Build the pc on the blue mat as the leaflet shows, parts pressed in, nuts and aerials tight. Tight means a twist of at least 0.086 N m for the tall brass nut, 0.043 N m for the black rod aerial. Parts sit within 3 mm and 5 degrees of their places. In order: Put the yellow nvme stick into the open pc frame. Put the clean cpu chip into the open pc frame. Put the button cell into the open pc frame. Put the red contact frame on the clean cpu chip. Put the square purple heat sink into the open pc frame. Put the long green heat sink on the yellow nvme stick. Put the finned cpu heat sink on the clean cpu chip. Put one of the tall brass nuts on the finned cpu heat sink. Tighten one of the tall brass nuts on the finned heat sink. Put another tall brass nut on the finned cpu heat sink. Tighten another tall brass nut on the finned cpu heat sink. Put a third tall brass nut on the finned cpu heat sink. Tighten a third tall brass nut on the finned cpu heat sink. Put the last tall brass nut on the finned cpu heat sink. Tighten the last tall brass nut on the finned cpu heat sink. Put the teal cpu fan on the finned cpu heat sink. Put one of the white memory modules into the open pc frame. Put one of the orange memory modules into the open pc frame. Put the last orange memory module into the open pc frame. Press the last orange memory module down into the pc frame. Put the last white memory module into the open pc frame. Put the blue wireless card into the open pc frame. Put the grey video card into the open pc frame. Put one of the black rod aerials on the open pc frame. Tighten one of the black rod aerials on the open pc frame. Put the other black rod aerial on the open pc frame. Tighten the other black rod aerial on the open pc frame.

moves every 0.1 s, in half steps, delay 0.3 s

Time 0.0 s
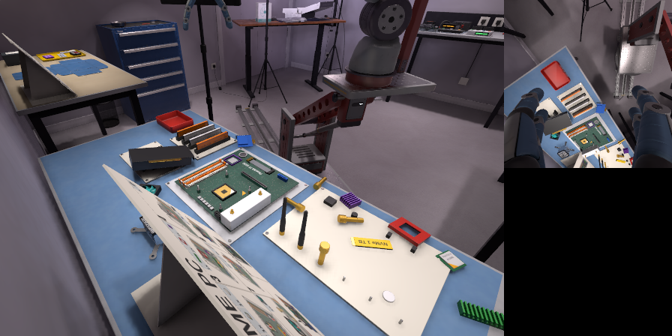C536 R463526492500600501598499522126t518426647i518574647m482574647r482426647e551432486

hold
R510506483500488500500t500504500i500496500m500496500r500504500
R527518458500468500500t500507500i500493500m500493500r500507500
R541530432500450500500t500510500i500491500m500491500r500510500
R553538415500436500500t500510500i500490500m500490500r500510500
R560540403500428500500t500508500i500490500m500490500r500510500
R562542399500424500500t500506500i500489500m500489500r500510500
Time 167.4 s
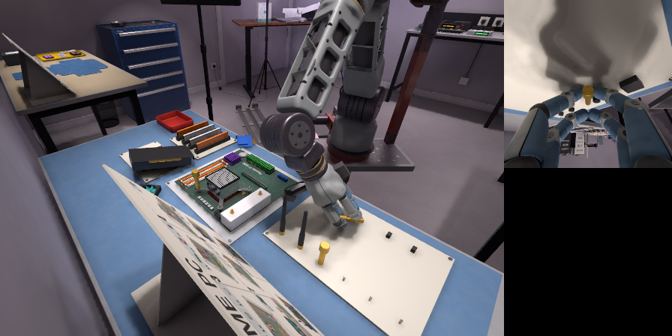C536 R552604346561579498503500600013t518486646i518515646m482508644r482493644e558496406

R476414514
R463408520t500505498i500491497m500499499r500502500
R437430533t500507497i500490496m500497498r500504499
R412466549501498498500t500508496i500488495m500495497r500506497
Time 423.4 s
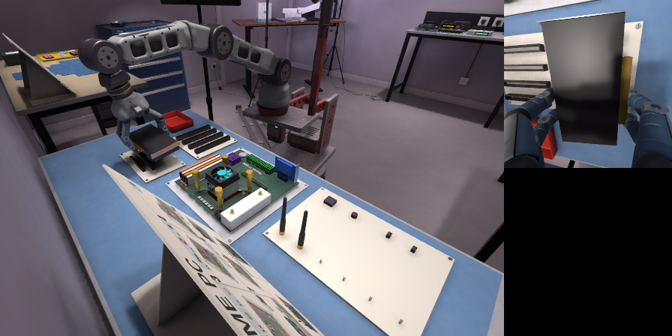C536 R418595419517597515428523434083t518447647i518546646m482547646r482449647e466540482

R502512504
R502508501
R500510500
R500510500i500480500m500479500r500528498
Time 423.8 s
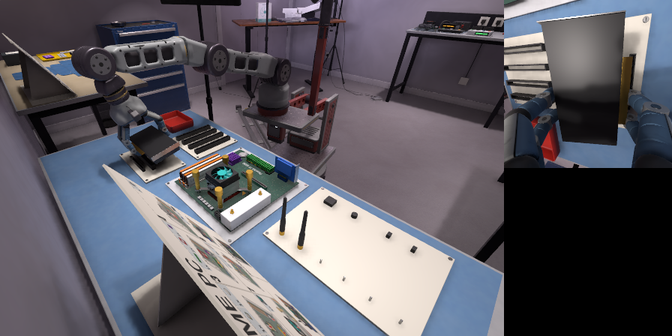C536 R418598420524595519429530437083t518447647i518546646m482547646r482449647e462552480

R500498500
hold
R502498501
hold
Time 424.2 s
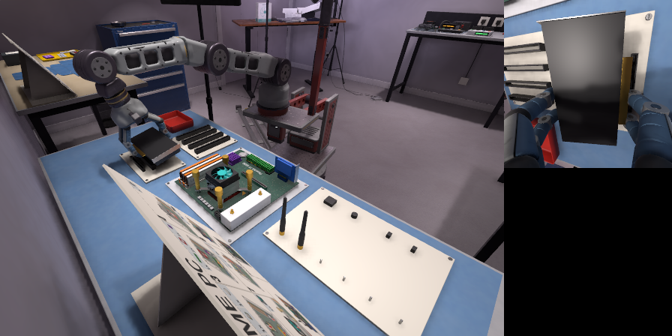C536 R418599420524595519429530437083t518447647i518546647m482546646r482449647e463551480

hold
hold
R501500503501500498500t500509500i500488500m500487500r500517499
Rt500502500i500498500m500498500r500503500
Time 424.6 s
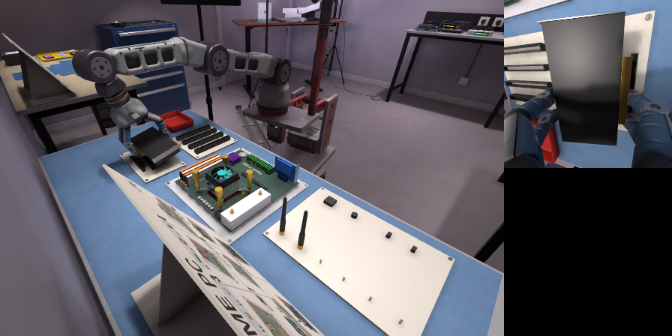C536 R418599420524595519429531437083t518447647i518546647m482547646r482449647e462552480

R500500500501500498500t500499500i500500501m500500501r500499500
R500500500i500500501m500501500
Rt500500501i500500501
Rt500500501i500500499m500502500r500501500
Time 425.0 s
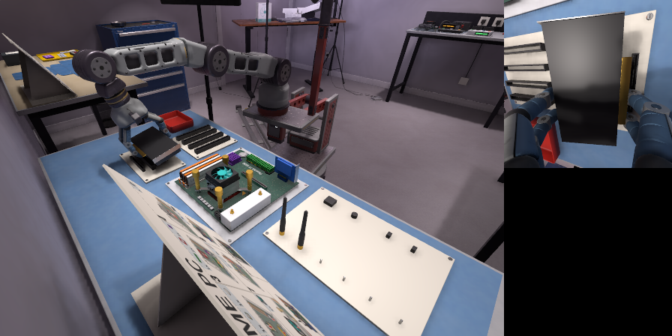C536 R418599420524595519429531437086t518445647i518547647m482548646r482447647e462552480

Rt500497500i500502500m500504501r500497501
Rt500494499i500510499m500511501r500492500
R500496500t500493499i500515499m500515500r500489500e494536490
Rt500493499i500516498r500489499e492542491
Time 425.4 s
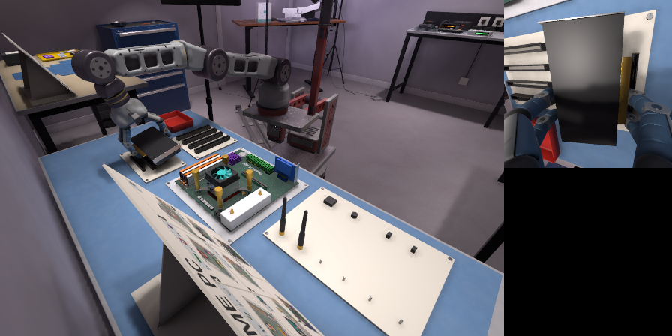C536 R418599420525595520429532437089t518444648i518549647m482550646r482446647e462555479

Ri500508500r500494500
Rt500498500m500502500r500498500
Ri500499501r500501500
Rr500503500
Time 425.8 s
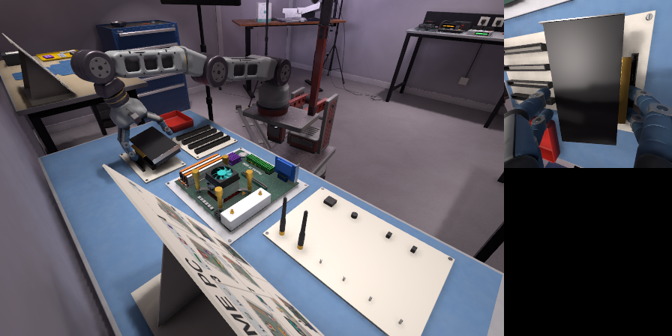C536 R418598420525595520429532437113t518436647i518565646m482564647r482434647e461560478

R500500500i500499500
R498494496497500505500e508438509
R499486497495500509500e525386526
R502474501490500513500e529376530
R498476499488500514500
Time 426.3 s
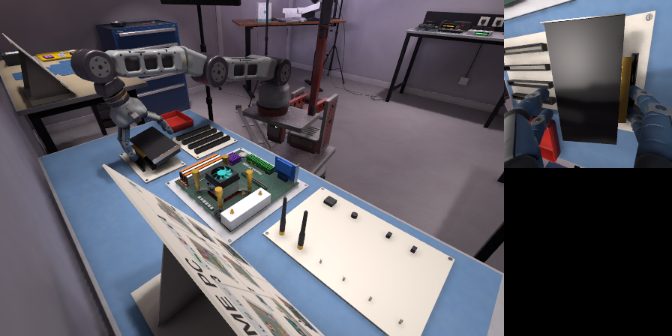C536 R418598420525595520429532437115t518434647i518565647m482566647r482435647e461561478

R498470496487500515500
R496468495488500516500
R498470496489500515500
R497476498491500511500
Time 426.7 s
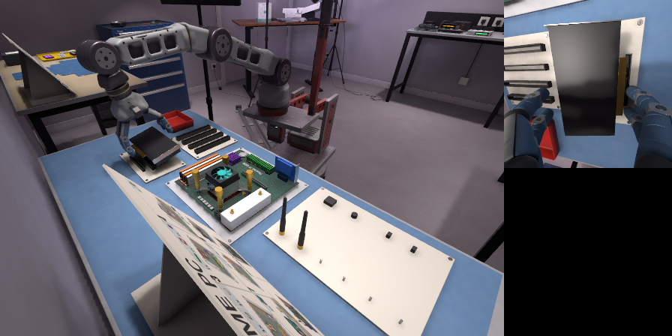C536 R417594419517597514427522435114t518435647i518565647m482566647r482436647e466538483

R498486499494500506500
hold
hold
hold
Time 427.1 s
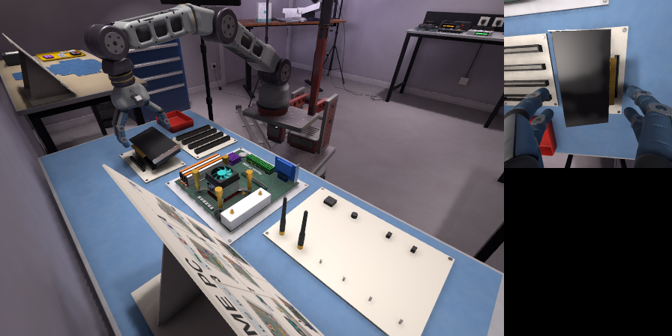C536 R417588418507600506425510434114t518435647i518565647m482566647r482436647e471526488

R499500502
R498500503500502500500 B501500501
R494500506 B501501501
R492500509 B501502502
R493500512 B502502502
